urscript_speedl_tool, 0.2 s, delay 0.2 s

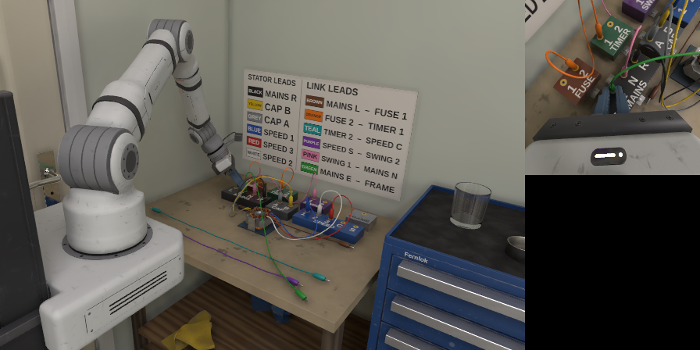R -49 550 1315, 58 81 4, 8 0 -100, 11. Base. Camera 602, 1 36 93, 100 -3 0

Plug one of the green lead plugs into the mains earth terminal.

speedl(in_tool([0.001, -0.001, -0.013, 0.00, 0.00, 0.00]), a=5)
rq_move(198)
set_base([0.000, 0.000, 0.00])
